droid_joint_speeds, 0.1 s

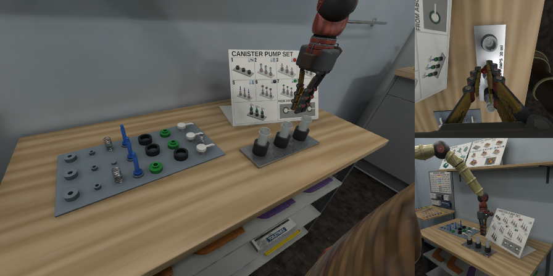R joints 27 38 33 75 1 33 -128, 597 -282 144, 0 1 -100, -98 -19 0, 12. Torso joints 409. Base. Camera 156 201 397, 76 -29 -57, -32 -95 6

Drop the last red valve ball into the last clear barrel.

[0.20, 0.10, -0.07, -0.14, 0.00, 0.10, -0.19, 0.92, 0.000, 0.000, 0.000, 0.00]
